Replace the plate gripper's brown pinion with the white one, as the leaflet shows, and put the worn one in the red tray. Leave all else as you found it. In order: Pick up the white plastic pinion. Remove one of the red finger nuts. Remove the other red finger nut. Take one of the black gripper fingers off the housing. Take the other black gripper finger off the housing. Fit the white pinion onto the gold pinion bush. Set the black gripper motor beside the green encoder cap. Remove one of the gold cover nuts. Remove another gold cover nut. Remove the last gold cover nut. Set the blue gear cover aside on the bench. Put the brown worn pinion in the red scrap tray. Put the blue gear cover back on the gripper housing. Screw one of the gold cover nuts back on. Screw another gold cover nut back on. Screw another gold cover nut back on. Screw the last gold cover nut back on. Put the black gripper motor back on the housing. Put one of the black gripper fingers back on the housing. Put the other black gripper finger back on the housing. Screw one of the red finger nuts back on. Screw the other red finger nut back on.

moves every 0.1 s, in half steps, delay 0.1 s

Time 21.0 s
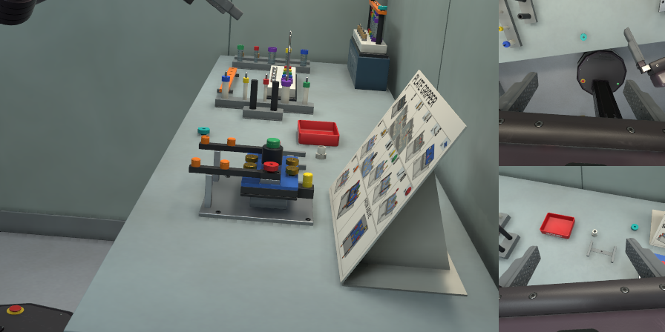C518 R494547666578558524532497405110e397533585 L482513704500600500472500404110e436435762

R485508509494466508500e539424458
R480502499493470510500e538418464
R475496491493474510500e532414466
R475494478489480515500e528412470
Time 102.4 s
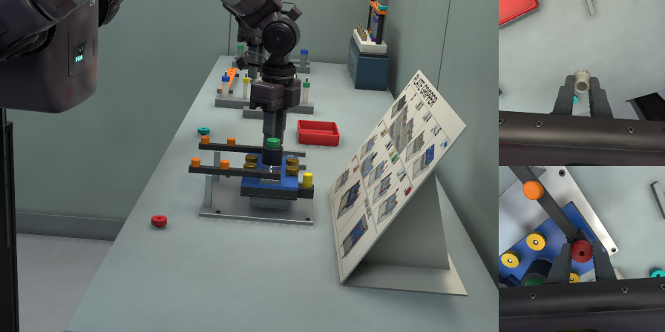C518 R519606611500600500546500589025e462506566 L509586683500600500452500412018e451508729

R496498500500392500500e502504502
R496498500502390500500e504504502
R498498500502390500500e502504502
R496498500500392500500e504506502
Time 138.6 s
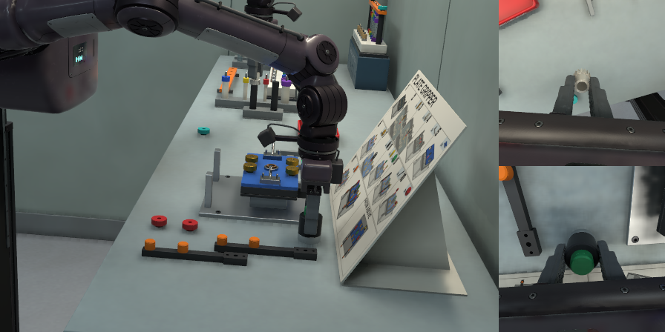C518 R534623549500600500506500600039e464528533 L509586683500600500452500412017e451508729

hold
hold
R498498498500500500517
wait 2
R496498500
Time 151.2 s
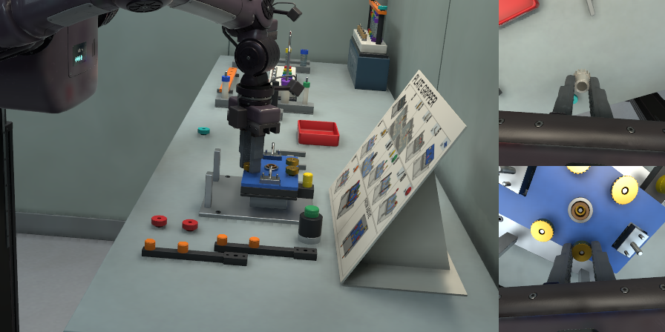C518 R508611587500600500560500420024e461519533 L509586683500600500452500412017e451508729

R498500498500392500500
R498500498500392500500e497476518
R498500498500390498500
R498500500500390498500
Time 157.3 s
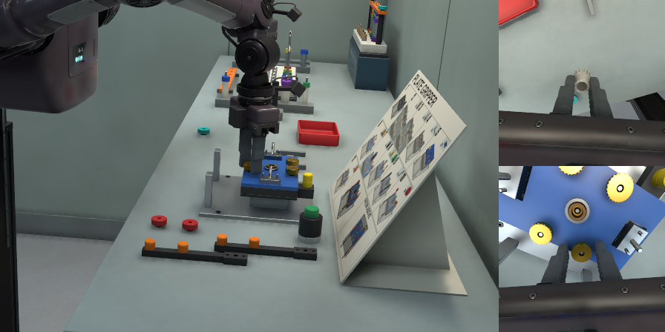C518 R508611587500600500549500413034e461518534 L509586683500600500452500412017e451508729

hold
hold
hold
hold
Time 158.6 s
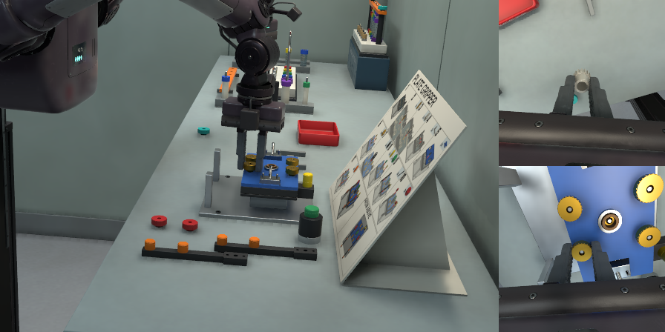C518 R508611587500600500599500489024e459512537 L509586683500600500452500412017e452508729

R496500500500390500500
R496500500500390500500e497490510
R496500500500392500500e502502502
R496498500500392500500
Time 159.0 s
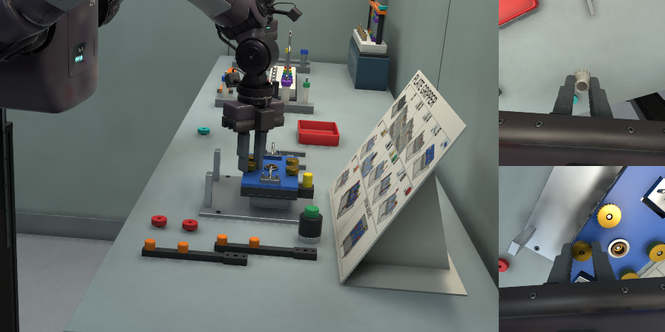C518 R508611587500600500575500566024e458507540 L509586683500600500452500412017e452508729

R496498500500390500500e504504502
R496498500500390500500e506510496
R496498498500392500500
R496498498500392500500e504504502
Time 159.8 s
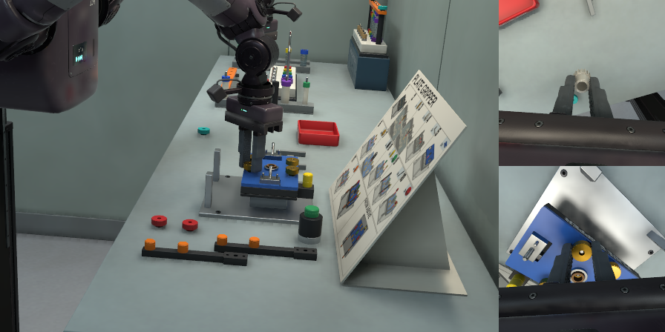C518 R508611587500600500427500568024e457507539 L509586683500600500452500412017e451508729

R496498498500390500500e504506502
R496498498500390500500e504502504
R496498498500392500500e504504504
R496498498500392500500
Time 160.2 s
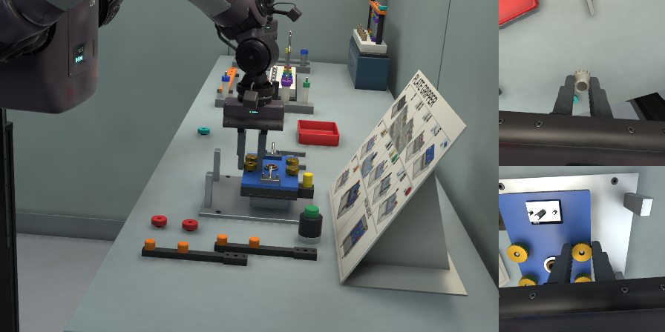C518 R508611587500600500400500491024e457507540 L509586683500600500452500412017e451508729

R496498498500396500500
R498498498500432500500
hold
hold
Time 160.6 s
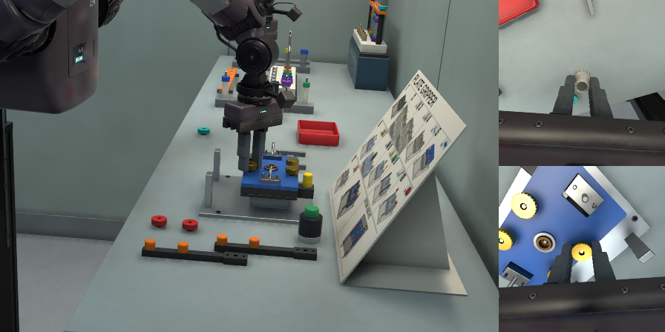C518 R507611587500600500430500429024e456505542 L509586683500600500452500412017e451508729

hold
R498498498500500498515
R498498498500500498509
R498498498500500500500
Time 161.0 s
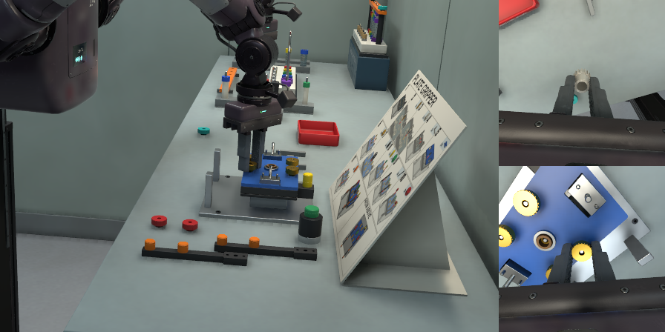C518 R507611587500600500431500428024e456504542 L509586683500600500452500412017e451508729

hold
hold
hold
R496500498500520500500
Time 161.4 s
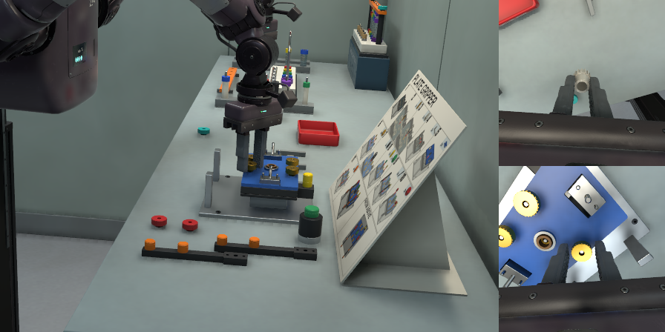C518 R508610587500600500431500428033e456504542 L509586683500600500452500412017e451508729

R496500498500564500500
R498500498500598500500
R498500500500608500500
R496498500500608500500
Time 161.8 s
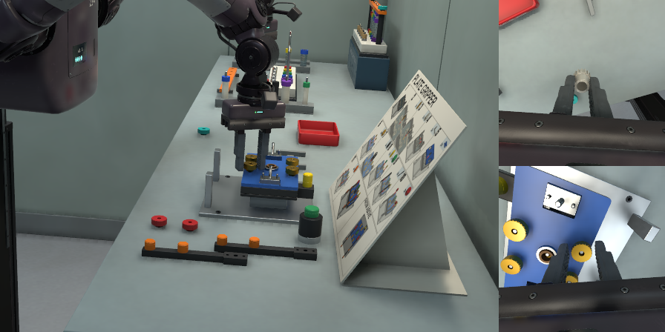C518 R508611587500600500404500473033e457508539 L509586683500600500452500412017e451508729

R498498498500608500500
R498498498500610500500
R496500498500610500500
R496500498500608500500
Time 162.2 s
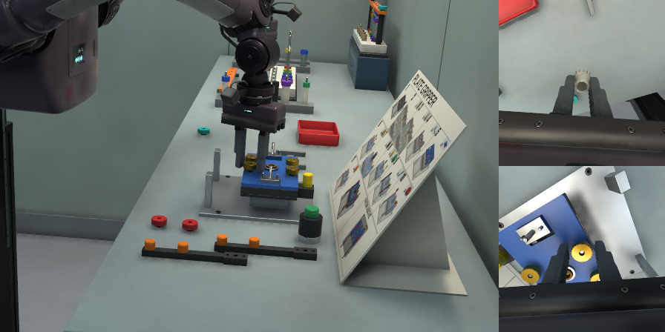C518 R507610587500600500416500554033e459514536 L509586683500600500452500412017e451508729

R498498500500608500500
R498498500500608500500e506514498
R498500498500608500500e502500502
R498498498500608500500e502498504
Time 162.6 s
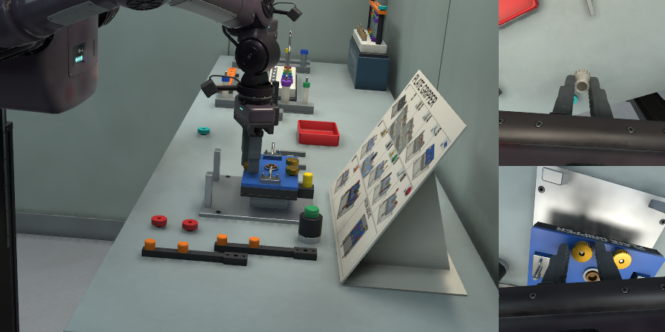C518 R508611587500600500483500598033e461519533 L509586683500600500452500412017e451508729

R496498498500610500500e502498504
R496500498500610500500e502500504
R498500498500608500500e502500504
R498498500500608500500
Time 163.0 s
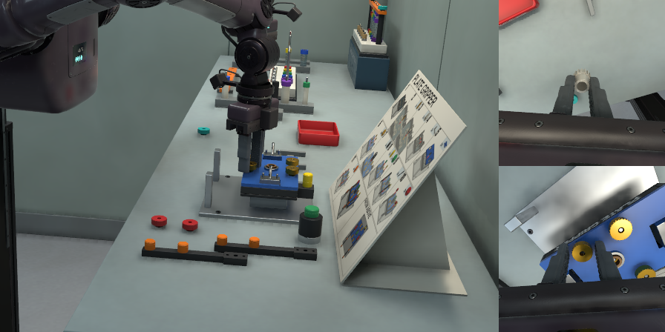C518 R507611587500600500561500579033e460518533 L509586683500600500452500412017e451508729

R498498500500610500500e504502504
R496500498500610500500e502500504
R496498498500608500500e502496506
R498500498500608500500
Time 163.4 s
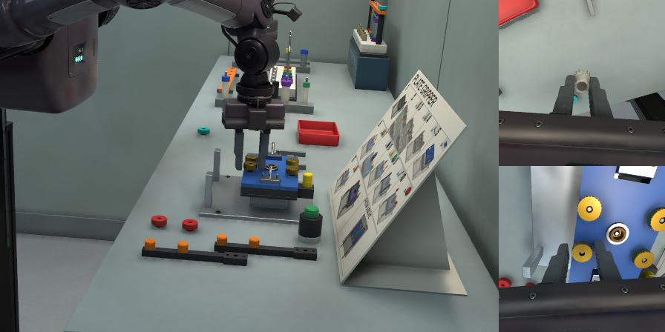C518 R507611587500600500600500507033e460518533 L509586683500600500452500412017e451508729

R498498500500608500500e504500506
R498500498500610500500e502500504
R498498498500610500500e502500504
R496498498500588500500e502498504
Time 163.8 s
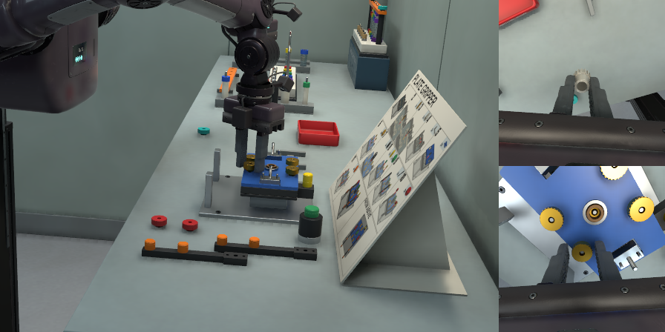C518 R508611587500600500572500431033e461518533 L509586683500600500452500412017e451508729

R498498498500544500500
hold
hold
R496498500
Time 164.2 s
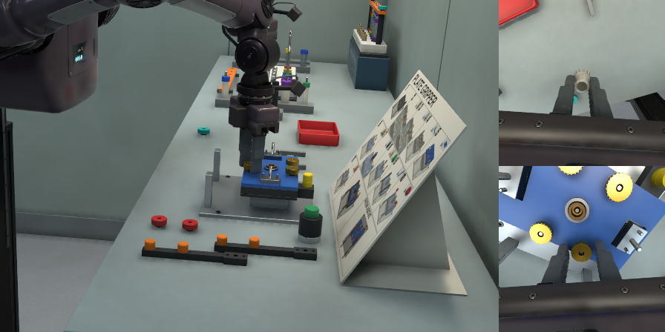C518 R508611587500600500548500413033e461518533 L509586683500600500452500412017e451508729

R496498500500500500467
hold
hold
hold
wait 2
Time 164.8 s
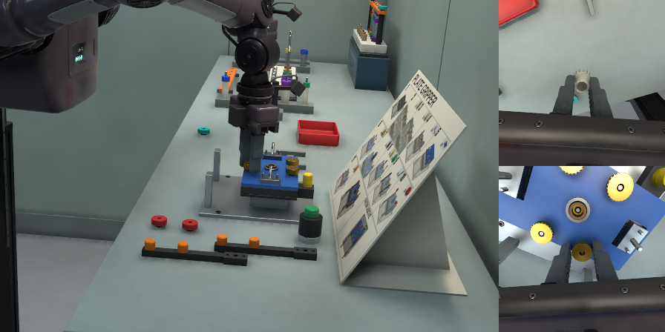C518 R508611587500600500548500412024e461518534 L509586683500600500452500412017e451508729

R498500498502478500500
R498500500502434500500
R498500500500402498500e495478514
R496500500500392498500
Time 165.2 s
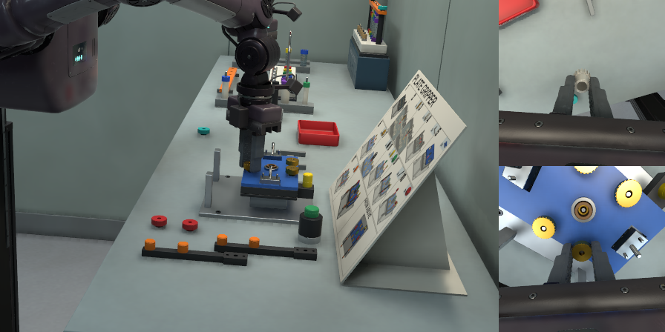C518 R508611587500600500567500426023e460517534 L509586683500600500452500412017e451508729

R496500500500392500500
R496500500500392500500e495474518
R496500500500390500500
R496500500500390500500
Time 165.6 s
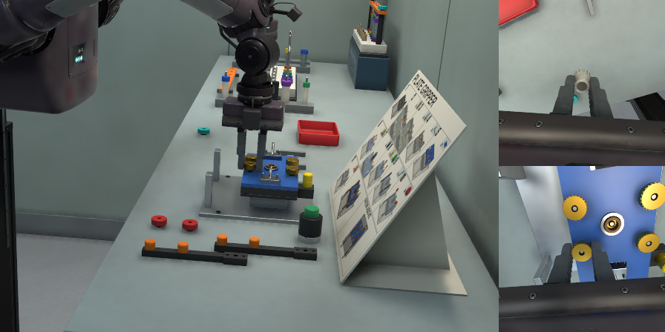C518 R508610587500600500600500499023e459511537 L509586683500600500452500412017e451508729

R496500500500392500500
R496500500500392500500e499492510
R496500500500390500500e504504500
R496500500500390500500e504504500
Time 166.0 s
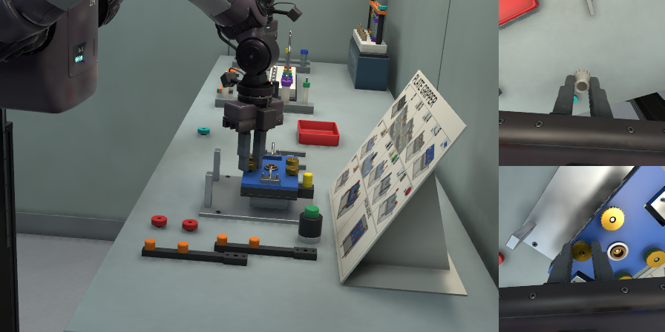C518 R508610587500600500568500574023e457507540 L509586683500600500452500412017e451508729

R496500500500392500500e502502502
R496500500500392500500e502506500
R496500500500390500500
R496500500500390500500e504504500
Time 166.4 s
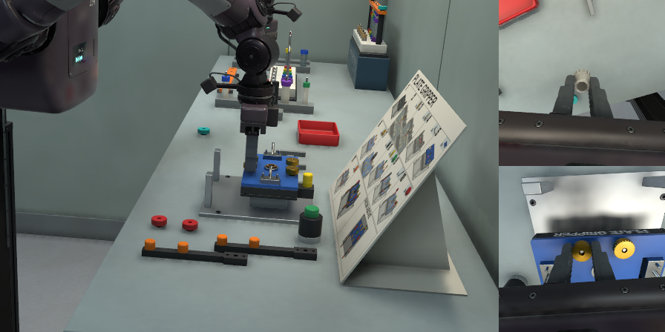C518 R508610587500600500491500600023e457508539 L509586683500600500452500412017e451508729

R496500498500392500500e504506498
R496500498500392500500e504504500
R496500498500390500500e504506500
R496500498500392500500
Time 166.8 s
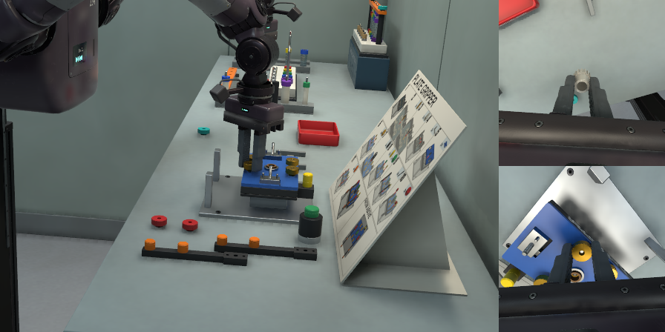C518 R508610587500600500420500560023e457507540 L509586683500600500452500412017e451508729

R496500498500392500500e502500504
R496500498500392500500e504502502
R496500498500392500500e504504500
R496500498500390500500
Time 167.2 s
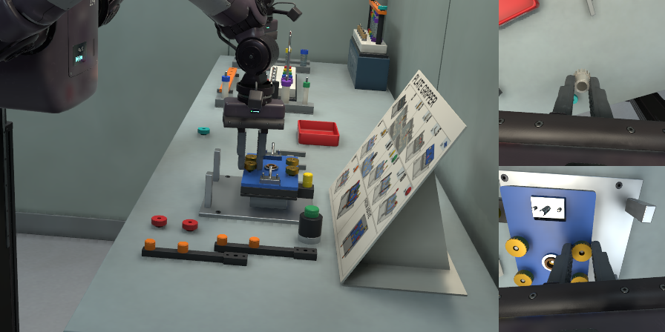C518 R508610587500600500402500481023e457507540 L509586683500600500452500412017e451508729

R496500498500412500500
R496500498500456500500
R496500498500488500500
hold
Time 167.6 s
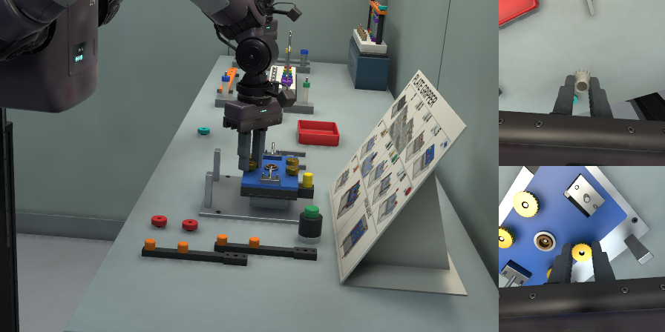C518 R508610587500600500430500428023e456505541 L509586683500600500452500412017e452508729

hold
R496500498500500500515
R496500498500500500510
hold
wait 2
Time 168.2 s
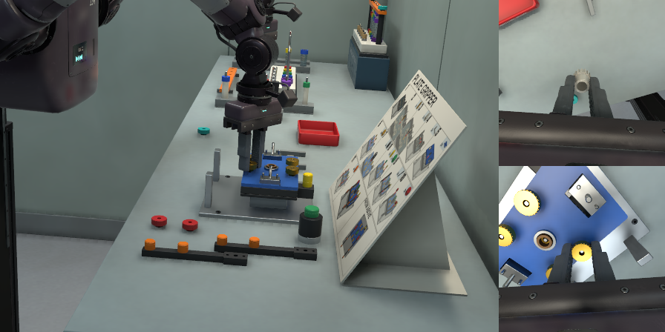C518 R507610587500600500431500427026e456505541 L509586683500600500452500412017e452508729

hold
R500498500500522500500
R500498500500566500500
R498498498500598500500
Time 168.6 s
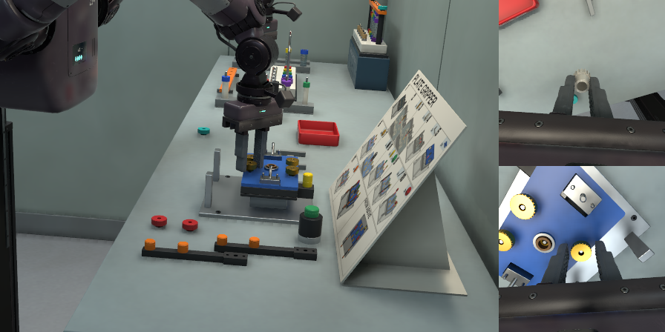C518 R507610587500600500422500438033e457505541 L509586683500600500452500412017e452508729

R498498498500608500500
R498498498500608498500
R498500498500608498500
R496500498500608500500
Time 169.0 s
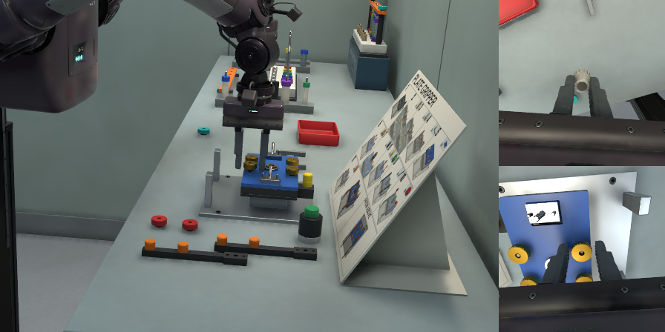C518 R508610587500600500401500515033e459511537 L509586683500600500452500412017e452508729

R496498500500608500500
R498498500500610500500
R498500498502610500500e507522492
R498500498500608500500e502508498
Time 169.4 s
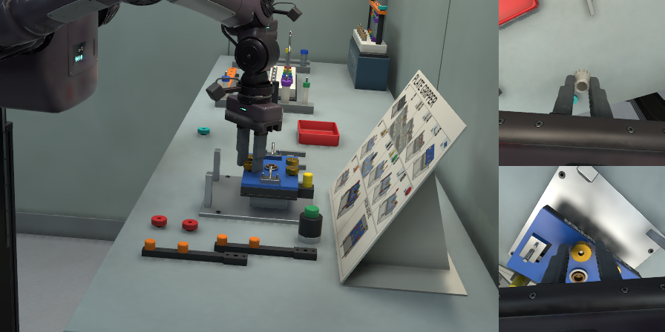C518 R507610587500600500444500583033e460517534 L509586683500600500452500412017e451508729

R496498498500608500500e502504502
R496498500500608500500e502498504
R498500498500610500500e502500504
R498500498500610500500e504506502
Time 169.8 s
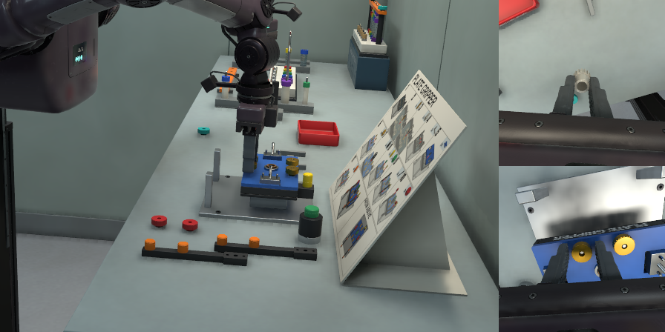C518 R507610587500600500524500597033e460518533 L509586683500600500452500412017e451508729

R498498498500608500500e504506502
R498498498500608500500e502500504
R496498500500608500500e502498506
R496498500500608500500e504500506
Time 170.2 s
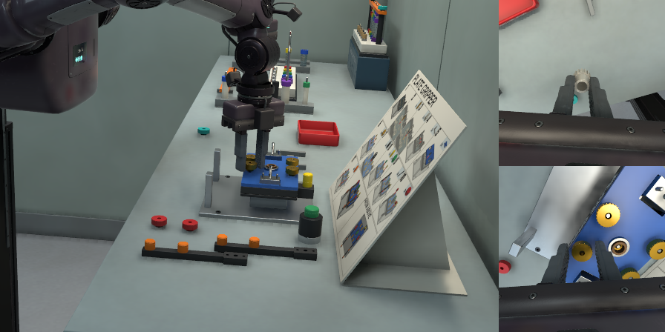C518 R508610587500600500588500547033e460518533 L509586683500600500452500412017e451508729

R498500498500610500500e504500504
R498500498500610500500
R498500498500608500500e502502502
R498500498500608500500e502500504
